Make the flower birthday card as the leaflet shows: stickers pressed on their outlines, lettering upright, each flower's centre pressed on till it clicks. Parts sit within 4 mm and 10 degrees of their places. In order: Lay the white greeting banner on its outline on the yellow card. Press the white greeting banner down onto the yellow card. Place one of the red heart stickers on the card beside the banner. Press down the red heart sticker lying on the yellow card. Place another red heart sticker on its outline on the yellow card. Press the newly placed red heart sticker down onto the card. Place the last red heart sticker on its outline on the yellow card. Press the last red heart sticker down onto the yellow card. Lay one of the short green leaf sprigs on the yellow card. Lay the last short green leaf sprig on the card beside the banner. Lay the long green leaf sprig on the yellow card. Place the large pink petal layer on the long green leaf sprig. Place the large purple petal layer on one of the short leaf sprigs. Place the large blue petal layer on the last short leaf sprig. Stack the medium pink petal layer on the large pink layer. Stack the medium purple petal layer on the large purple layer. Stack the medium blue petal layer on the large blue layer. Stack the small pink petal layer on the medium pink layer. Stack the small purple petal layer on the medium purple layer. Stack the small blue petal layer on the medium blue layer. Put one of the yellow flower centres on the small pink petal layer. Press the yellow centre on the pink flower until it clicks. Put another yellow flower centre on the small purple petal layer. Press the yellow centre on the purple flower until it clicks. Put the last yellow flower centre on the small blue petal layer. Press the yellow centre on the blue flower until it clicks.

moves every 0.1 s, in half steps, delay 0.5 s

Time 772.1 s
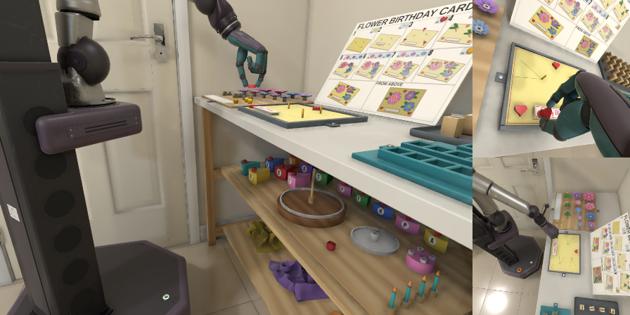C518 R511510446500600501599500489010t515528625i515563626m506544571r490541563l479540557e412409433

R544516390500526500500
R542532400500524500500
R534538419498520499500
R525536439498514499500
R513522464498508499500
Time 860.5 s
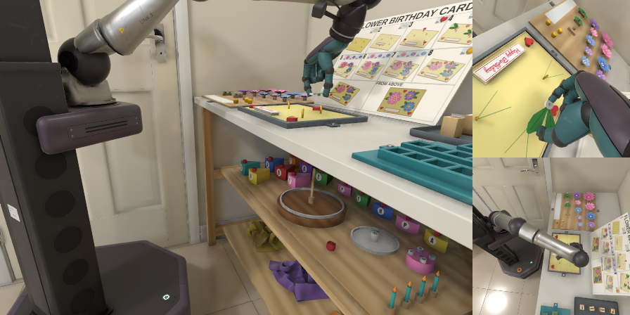C518 R552517431503600496454505589028t515515624i515573625m507544571r491541563l478540557e480457415

hold
hold
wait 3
R498500499500504500500
R498504499500506500500
R499508497500506500500
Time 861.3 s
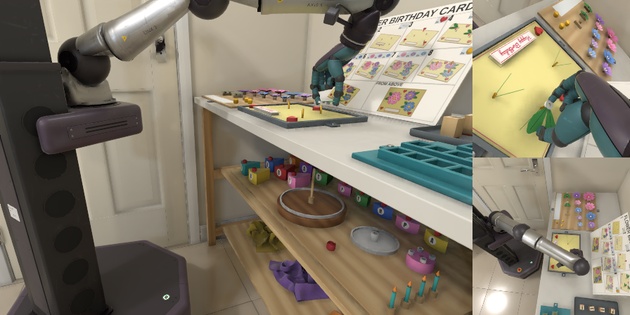C518 R554520426503600495453505588028t515515624i515573625m507544571r491541563l478540557e482463414

R499512497
R498516499
R496518498
R496516498
R498512499
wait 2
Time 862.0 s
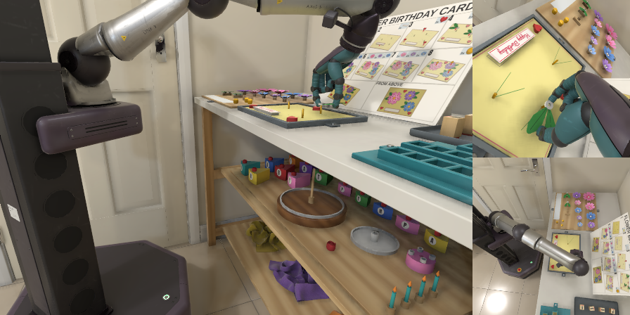C518 R555522426502600495456505590028t515515624i515573625m507544571r491541563l478540557e482462414

hold
hold
Rt501502500i500498500
Rt499500500i500499500
R498494499t500498500i500502500
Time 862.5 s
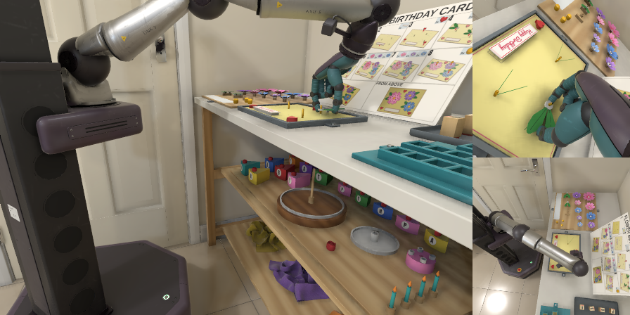C518 R555524426502600495456505590028t515515624i515573625m507544571r491541563l478540557e482463414

R498492499t500496500i500504500
R498488499t500491500i500512500m500500501r500500501l500500501
R496482500m500500502r500500502
R496474500t500497500m500500503l500500501
R495468502r500500502l500500501
R491460516
R481454533l501499502
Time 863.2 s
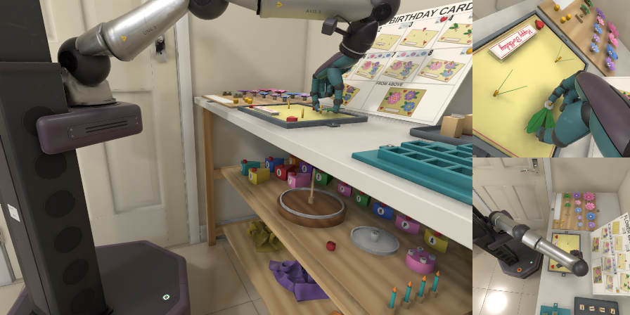C518 R555524426502600495456505590033t515512624i515576625m507544571r491541563l478540557e482463414

R468460558500502500500
R457474577
R449486596500504500500
R444494607
R441496614
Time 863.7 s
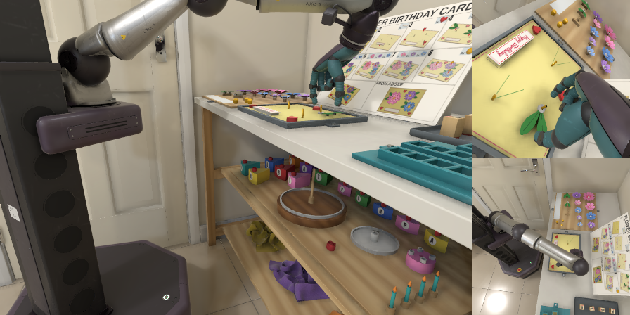C518 R554518427503600495456505590043t515507625i515586625m507544574r491541566l478540558e480459415

R438498615502502501500
R438498615502504501500
R438498615
R438496617501504498500
R438496617
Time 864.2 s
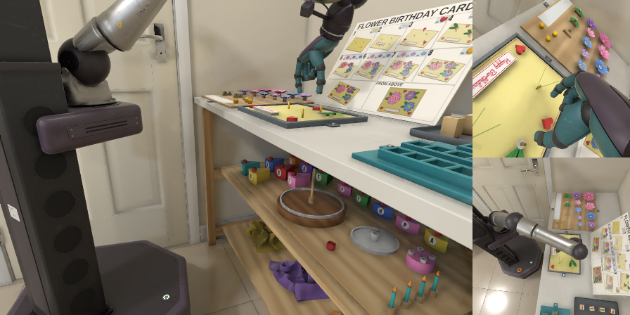C518 R545514446502600495458506590043t515507625i515586625m507544574r491541566l479539560e472443421

R438496617500504500500
R438498615
R438498615500504500500
R438498615
R438498615e476486549
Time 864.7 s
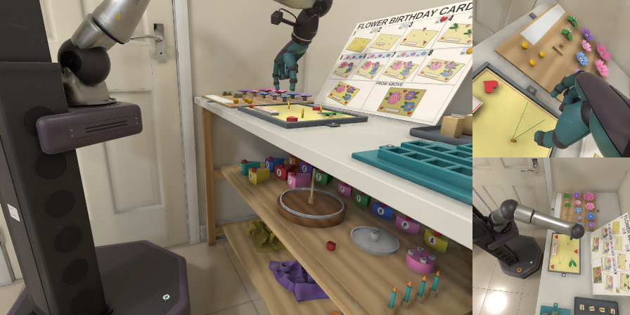C518 R532514471502600495460505591042t515507625i515586625m507544574r491541566l479539560e464433429

R440498616503502499500
R440498616502504501500
R440496616
R438498615500504500500
R439500613
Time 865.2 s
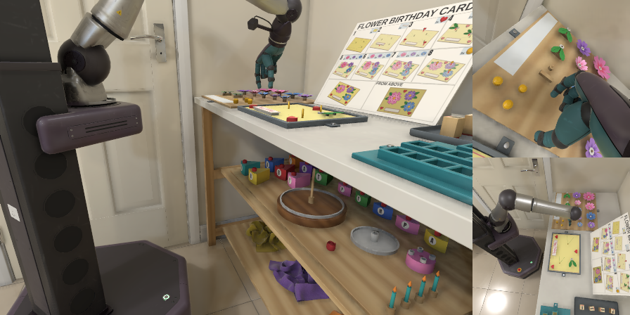C518 R520513497502600494462506592042t515507625i515586625m507544574r491541566l479539560e459429438

R443506606501504498500
R448514597
R459522578
R470528559
R481520533
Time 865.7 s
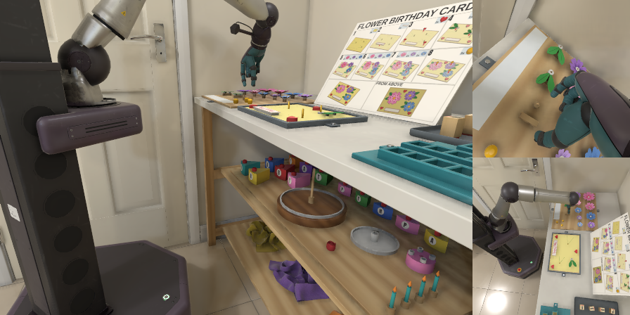C518 R507513522501600495464506593042t515507625i515586625m507544574r491541566l479539560e456429449

R489510515
hold
hold
hold
hold
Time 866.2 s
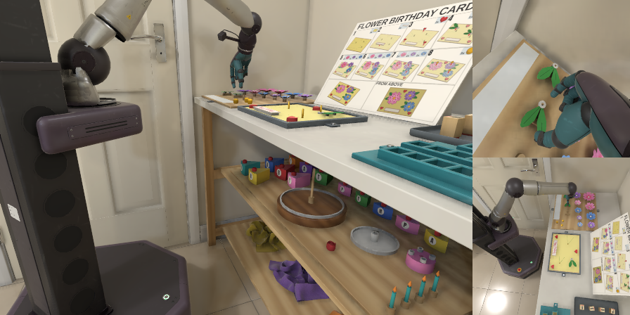C518 R498518540502600495465506594042t515507625i515586625m507544574r491541566l479539560e456431458

hold
R501498498
R502498496
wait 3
R499506493500502500500
R500512489
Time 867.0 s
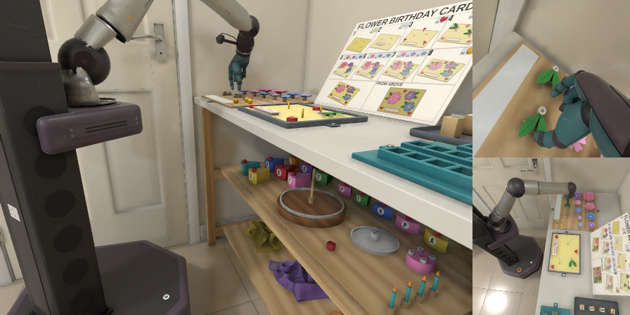C518 R498518541502600495465505594042t515507625i515586625m507544574r491541566l479539560e456431458

R500520489
R501524494
R499524497
R498518499
R498510499
hold
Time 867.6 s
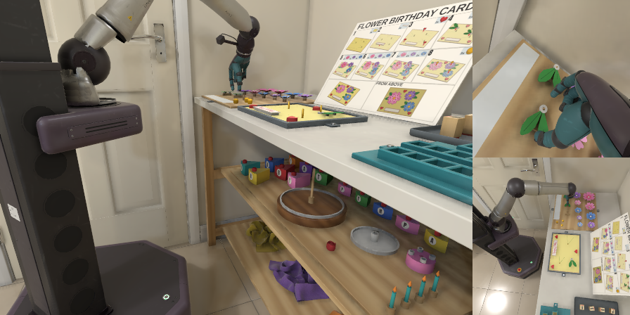C518 R498520540502600495466506594042t515507625i515586625m507544574r491541566l479539560e456432457

hold
hold
Rt500504500i500495500
hold
Ri500495500
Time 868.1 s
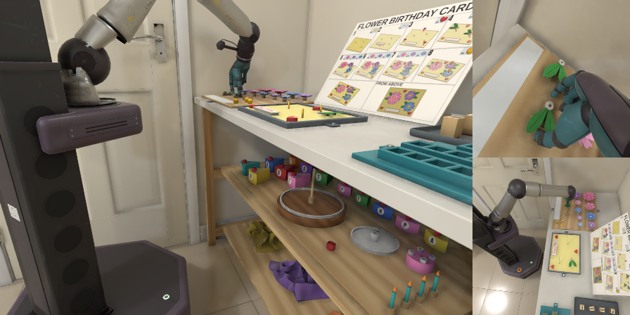C518 R498524540502600495466506594042t515507625i515586625m507544574r491541566l479539560e457433458

Rt500503500i500495500
Rt500503500i500495500
Rt500503500i500495500
Rt500504500i500495500
Rt500504500i500495500
Rt500505500i500498500
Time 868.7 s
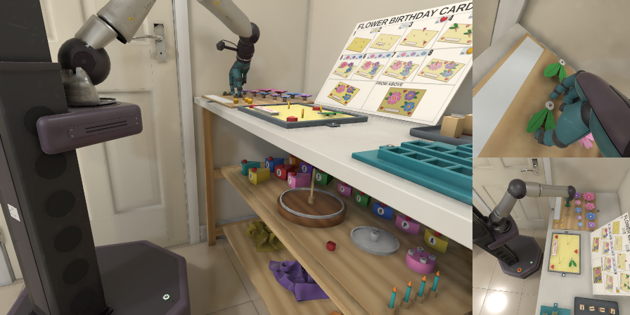C518 R498524540502600495466506594036t515511625i515580625m507544574r491541566l479539560e457433458

Ri500500499
Rt500505500
Rt500506500i500499500
Ri500501501
Rt500503499i500499500
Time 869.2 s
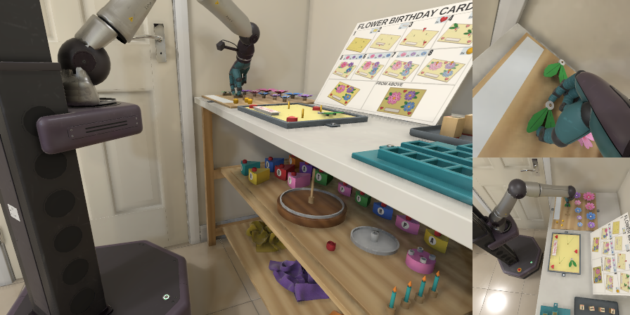C518 R498524540502600495466506594029t515515625i515574626m507544574r491541566l479539560e457433458

Rt500504499i500497499m499500499r499500499l500500498
Ri500496499m500500498r499500498
Rt500505500m500500497r500500497l500500498
hold
Rl500501499
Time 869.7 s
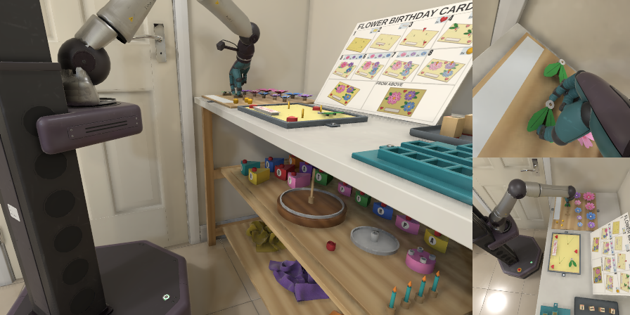C518 R498524540502600495466506594028t515517625i515576626m507544574r491541566l479539560e457433458

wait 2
R498494499
R498488499
R498476499
R499466497500502500500
R502458486500510500500
R509454469500522500500
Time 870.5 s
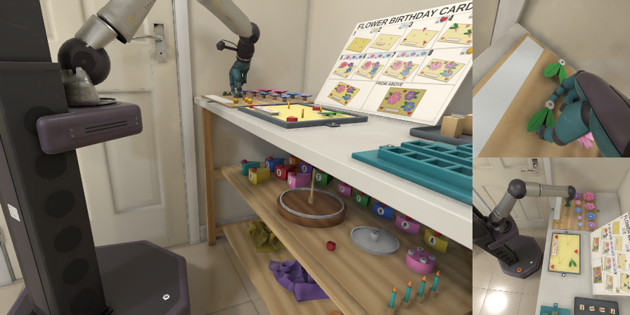C518 R498524540502600495466506594028t515517625i515575625m507544571r490540563l478540557e457433458

R516460448500538500500
R521470433500552500500
R525484417500564500500
R528492407500570500500
R531496400500574500500
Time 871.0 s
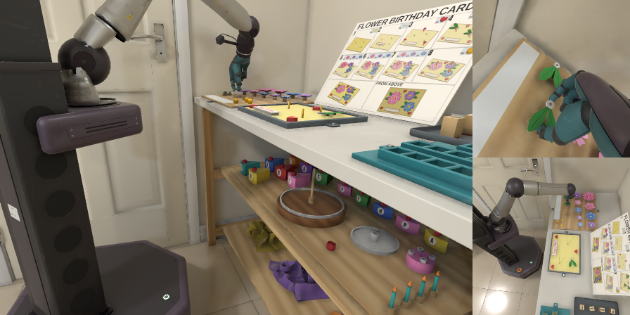C518 R498517538502600495471506596027t515518625i515576625m507544571r490540563l478540557e454429455

R529498399500576500500
R530498397500578500500
R530498397501578498500
R532498398501578498500
R531498400500576500500
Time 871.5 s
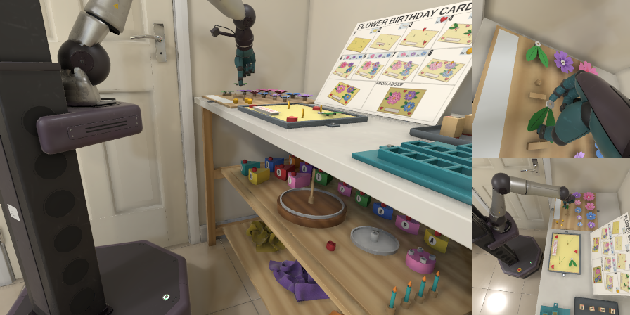C518 R504514521499600495517506598027t515518625i515576625m507544571r490540563l478540557e442419447

R531498400500576500500
R531498400498576499500
R529498399498576499500
R529498399498576499500
R532498398498578499500
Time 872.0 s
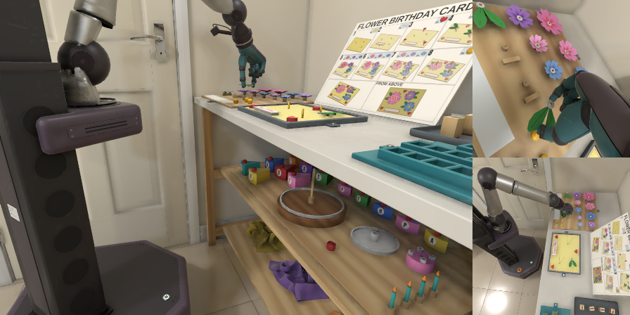C518 R510514499496600497568505573027t515518625i515576625m507544571r490540563l478540557e430414444

R532498398498578499500
R532500398498578499500
R532500398498578499500
R531500400498578499500e510522568
R531498400497576501500e519528572
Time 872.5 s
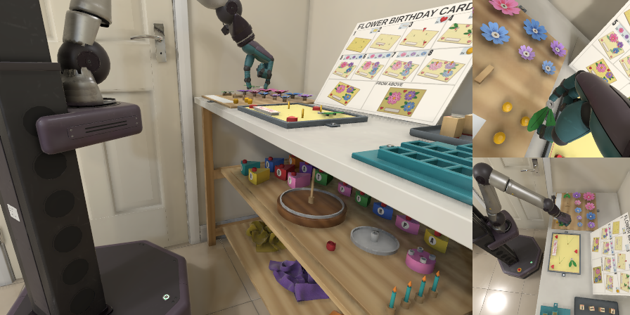C518 R517513477495600499597505524027t515518625i515576625m507544571r490540563l478540557e422412448

R531498400497576501500e530532570
R532498398498578499500
R530500397498578499500
R529500399498578499500
R529498399500576500500
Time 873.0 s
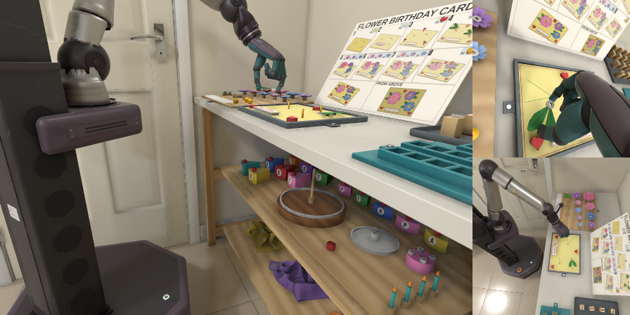C518 R523514456495600503594505467027t515518625i515576625m507544571r490540563l478540557e423416459

R531500400500576500500
R528510405500572500500
R524522415499566502500
R520530430500552500500
R514530447500540500500
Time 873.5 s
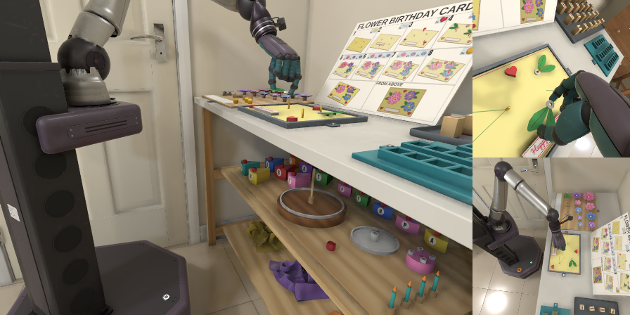C518 R530513434497600504560505420027t515518625i515576625m507544571r490540563l478540557e434424472

R507522468500524500500
hold
hold
hold
hold
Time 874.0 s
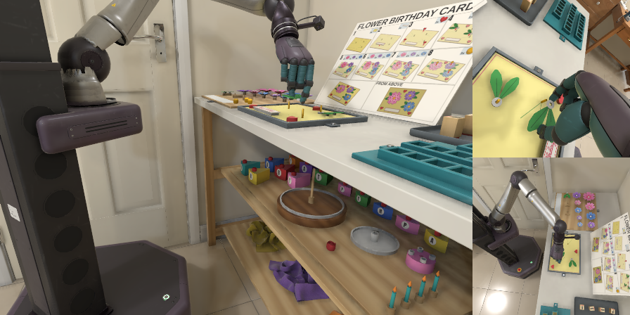C518 R536518417499600506519506402027t515518625i515576625m507544571r490540563l478540557e451436474

R500502500
R502504501
R502508501
R502512501
R500516500
R498518499
R498518499
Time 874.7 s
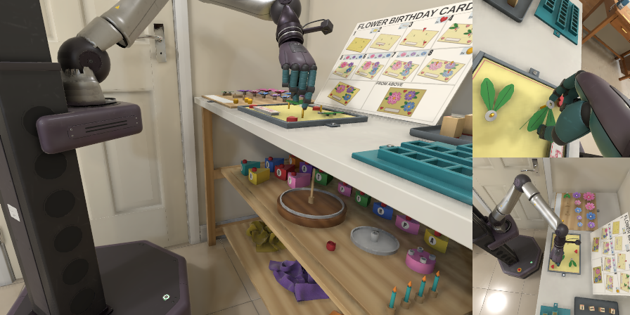C518 R536520416499600505514505401027t515518625i515576625m507544571r490540563l478540557e453438474

R498514499
R497508501t500503499i500498500m500500499
Rt500504500i500497501m500500504r500500503l500499503
Rt500504500
Rt500503500i500496500
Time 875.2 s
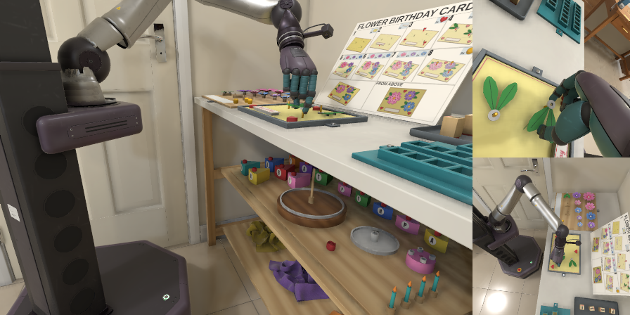C518 R537523416499600505514505401024t515520625i515574625m507544571r490540563l478540557e454440475

Rt500504500i500494500
Rt500504500i500494500
Rt500499500i500499500
Rt500500499i500499499
Rt500500499i500500499
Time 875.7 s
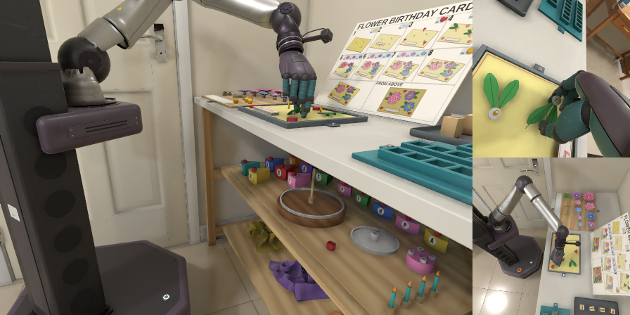C518 R536524416499600505514505401017t515525624i515571626m507544574r490540565l478539559e455440475

Rt500499500i500501500
Rt500496501i500504501
Rt500494500i500506500
Rt500486500i500515499
Rt500487500i500512499
Ri500508500
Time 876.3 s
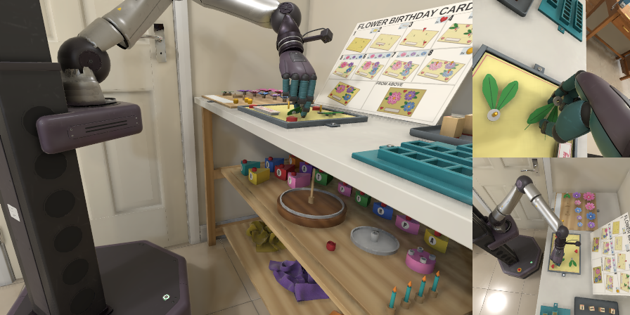C518 R536524416499600505514505401015t515526624i515568625m507544575r490540566l478539560e455440475

hold
hold
hold
hold
R498498499
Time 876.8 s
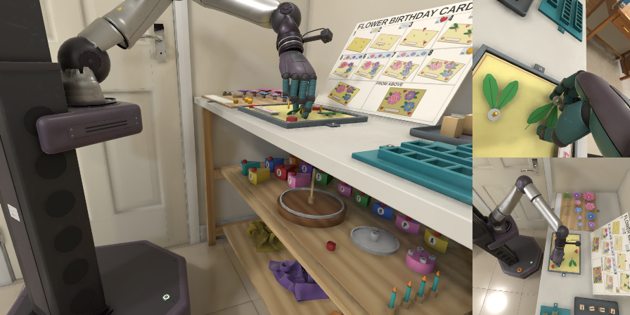C518 R536524416499600505514505401036t515512624i515583625m507544575r490540566l478539560e455440475

R498492499
R498482499
R498466499
R498454499
R498448499
R498452499
R499464497499494502500
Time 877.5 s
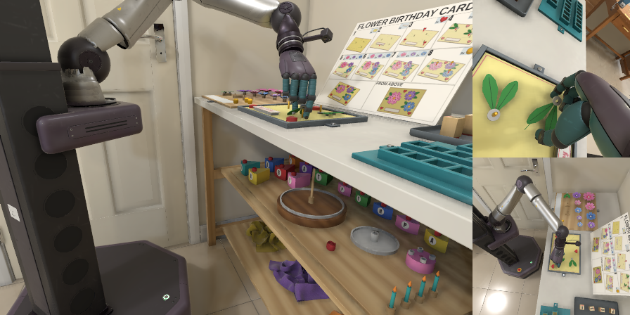C518 R536523416499600505514505401039t515510624i515584625m507544575r490540566l478539560e454440475

R499480497498488505500
R499492497496480509500
R500496500497472512500
R500498500494466513500
R501498498494462515500
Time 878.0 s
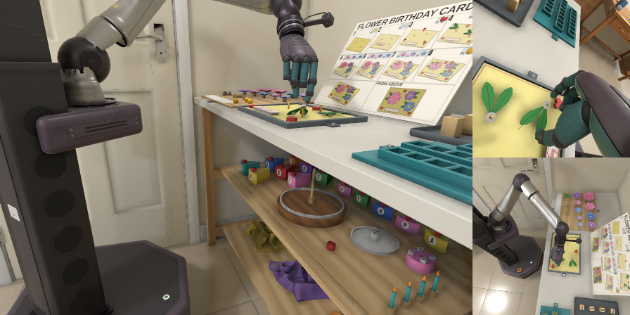C518 R537514416499600505515505401039t515510624i515584625m507544575r490540566l478539560e451436474

R500500500492460514500
R500500500492458514500
R499500502490458513500
R500500500487458514500
R500498500488458512500
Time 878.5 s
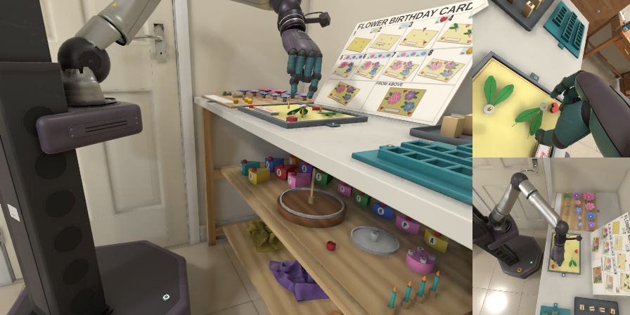C518 R536513416490599501535504406039t515510624i515584625m507544575r490540566l478539560e450434471

R499498502488458512500
R499498502486458511500
R499500502484458511500
R499500502485458509500
R497500501485458509500
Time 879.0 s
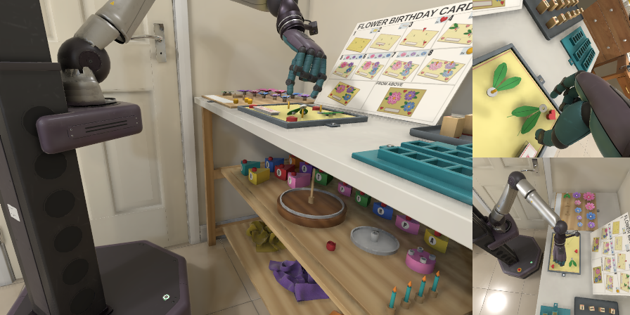C518 R536513416481597488561503421039t515510624i515584625m507544575r490540566l478539560e448431469

R496500500484458506500
R497500501484458506500
R497500503483458504500
R495500502483458504500
R495500502481458503500
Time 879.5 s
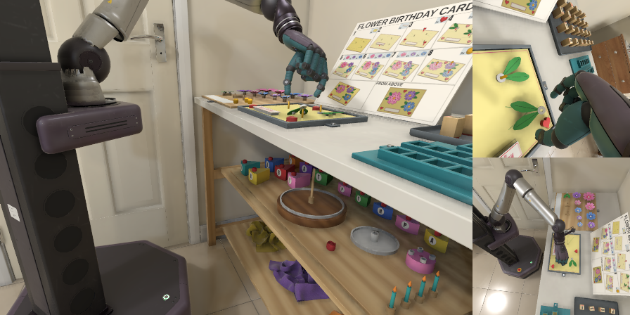C518 R536513415479594471583502444039t515510624i515584625m507544575r490540566l478539560e445428468

R496500500481458503500
R496500500482458501500
R494500499483460499500
R495502498485462500500
R494504499486466498500
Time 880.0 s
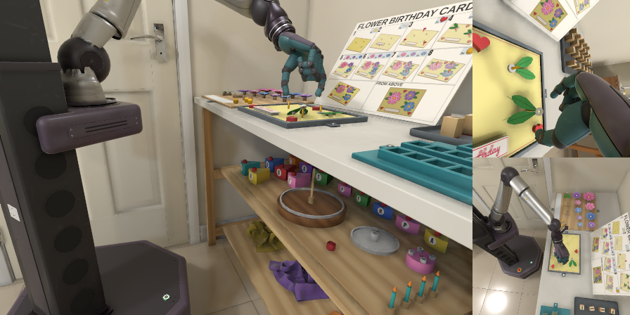C518 R536513415487588454596500472039t515510624i515584625m507544575r490540566l478539560e441425467

R496512498488472497500
R496522498490478498500
R496520498
hold
R498502499500498500500
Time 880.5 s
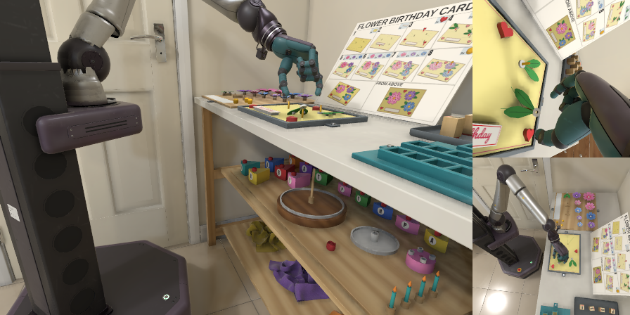C518 R536513415502581442600498502039t515510624i515584625m507544575r490540566l478539560e437423466

hold
hold
hold
R500500496503500499500t500513500i500488500
R501504494504500500500
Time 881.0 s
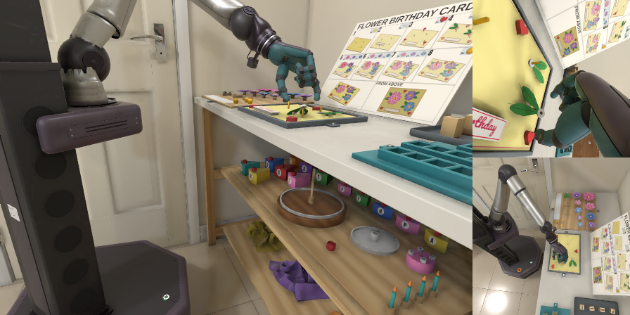C518 R536516415509579439599498512039t515510624i515584625m507544575r490540566l478539560e437424468

R500508491508500501500t500512500i500488500
R500510489508500501500t500501499i500497499m500500499l501500499
R500510489506500501500t500501499i500497499m500500498r500500498l501500498
R500512489t500499500i500498500m499500500r500500501l501500500
R500512489502500501500t500501500i500497500m500500499r500500499l500500499
R500510491m500500498r500500499
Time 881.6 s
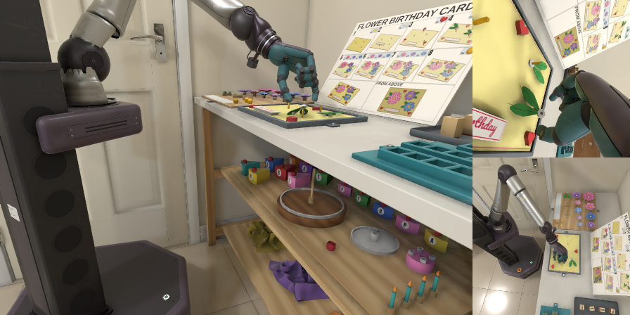C518 R536517414509580440599498512023t515521624i515573626m507544575r490540566l478539560e438423466

Rt500503500i500499500m500500501r500500501l500500501
Rt500502500i500499500m500500501r500500501l500500501
R498500499i500499500m500500499r500500499l500500499
Rm500500501r499500500l501500500
Rt500502500i500498500m500500499r500500499l500500499
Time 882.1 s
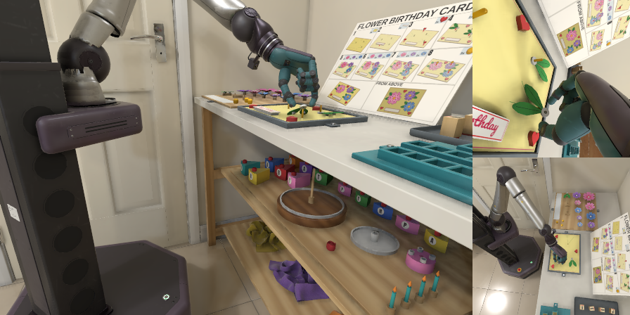C518 R537520412508582443599498512019t515522624i515569625m506544573r490540565l479539559e440423463

Rt500501500i500499500m500500501r500500501l500500501
Rt500503500i500497500m500500501r500500501
Rt500503500i500496500
Rt500503500
Rt500503500i500496500
Rt500503500i500496500
Rt500503500i500496500
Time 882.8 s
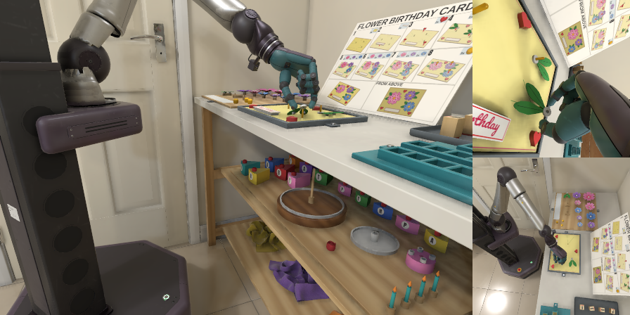C518 R537520412508582443599498512014t515526624i515566625m506543573r490540565l479539559e440423463

Rt500503500i501496500
Rt500503500i501496500
Rt500501500i500499500
Ri500498499m500500499r500500499l500500499
Rt500503499i500496499m500500498r500500498l500500498
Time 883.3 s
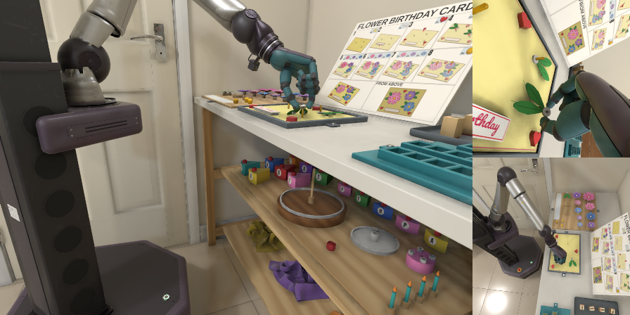C518 R537520412508582443599498512006t515531624i516560625m506543574r490540566l479539559e440423463

Rm500500497r500500497
Rt500504499
Rm500500498l501501499
Rr500501499
hold
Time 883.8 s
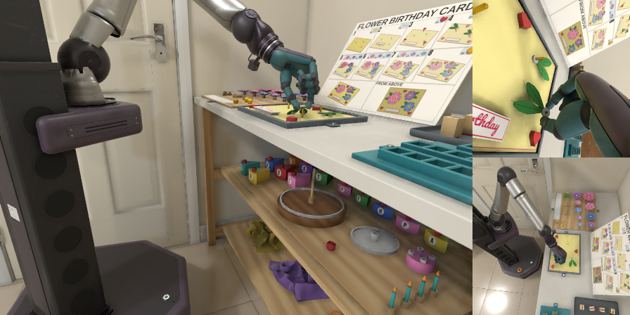C518 R537520412508582443599498512005t515531624i516559625m506543573r490540565l478539558e440423463

hold
R498496499
R498492499502500501500
R499488497513500501500
R500486496523500503500
R501484492530498502500
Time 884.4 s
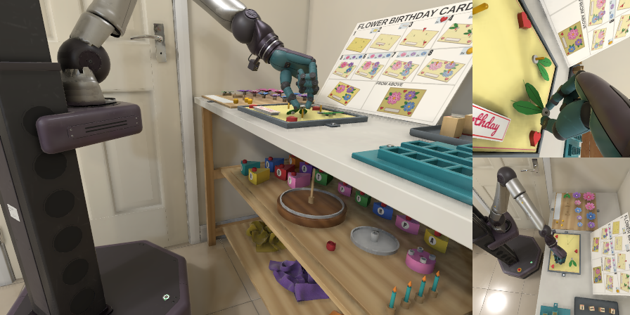C518 R537520412508582443599498512005t515531624i516558626m507544570r490541562l479540557e440423463

R501486494533498504500
R502488496533498504500
R502490496533498504500
R502492496533498504500
R502496496535498505500
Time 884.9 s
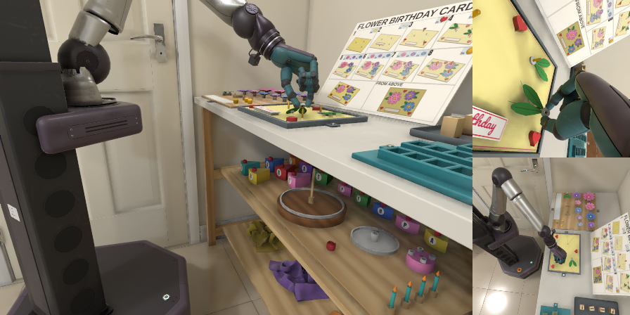C518 R537519412507587452599499512004t515532624i516558626m507544570r490541562l479540557e439418451

R502498495536498503500
R502502495536498503500
R502506495536498503500t501503500
R502508496533498504500
R501506498523498502500
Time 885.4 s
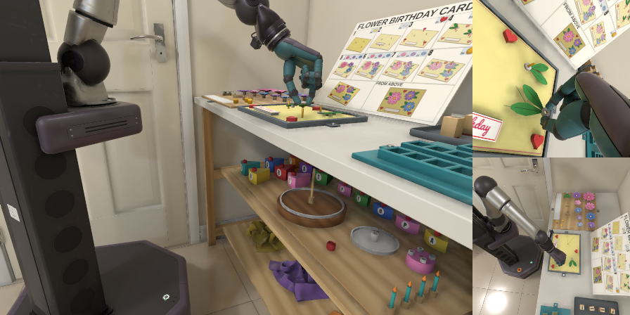C518 R537518412504597475599499513004t515532624i516558626m507544570r490541562l479540557e437415427

R498502499513498501500
hold
hold
hold
hold
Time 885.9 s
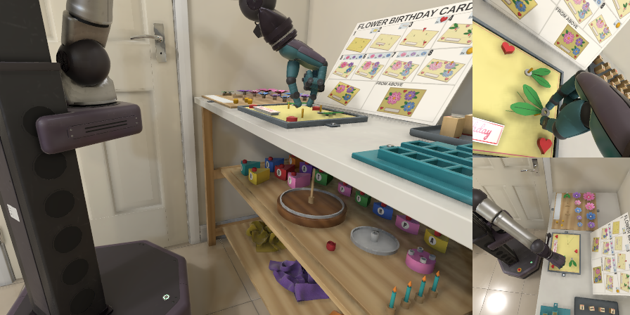C518 R538519412502600499599498514005t515531625i516558626m507544570r490541562l479540557e437418410

hold
R499500502
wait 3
R497500501500506500500
R497502501500510500500
R499506502
R499508502
R497508501500502500500
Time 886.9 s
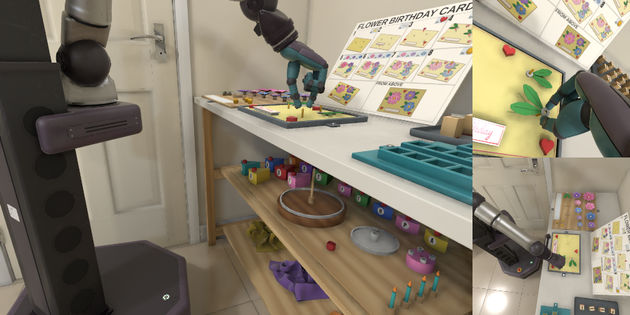C518 R538519412502600500599498514004t515531625i516558626m507544570r490541562l479540557e437419408

R497508501
hold
hold
hold
hold
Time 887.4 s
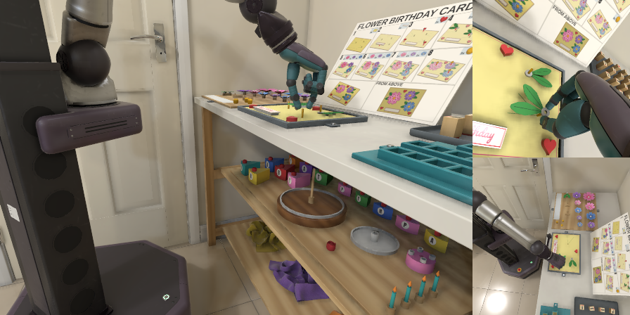C518 R538521412502600500599498510004t515531625i516558626m507544570r490541562l479540557e438418410

R498504499
R498510499
R498514499
R500514500
R500512500
R500508500
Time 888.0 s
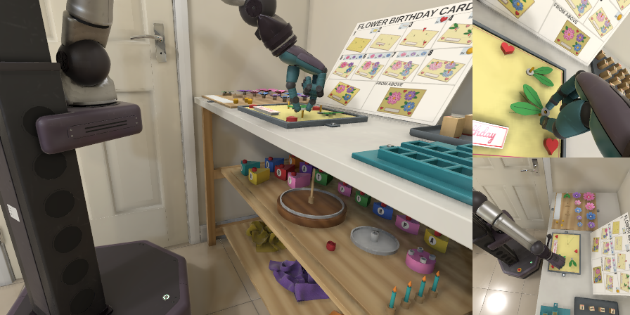C518 R538522412502600500600498510004t515531625i516558626m507544570r490541562l479540557e438419410

R497504501
hold
hold
hold
Rt500502500i500499500
